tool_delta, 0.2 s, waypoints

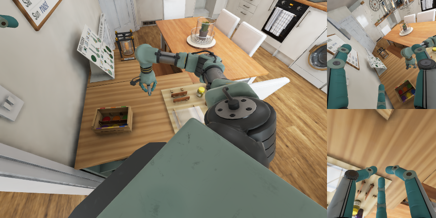R -86 543 527, 0 100 1, -18 -1 98, 24, tips 0 -20 147, 17 10 147, -17 10 146. L -232 23 271, 10 25 96, 99 6 -12, 142, tips 0 82 147, 71 -41 147, -71 -41 147. Base. Head -47 54. Camera 682, 0 81 59, 100 0 0

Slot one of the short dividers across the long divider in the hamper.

R388521511500500497501i500500500m500500500 L500500500 B500500500 E501500
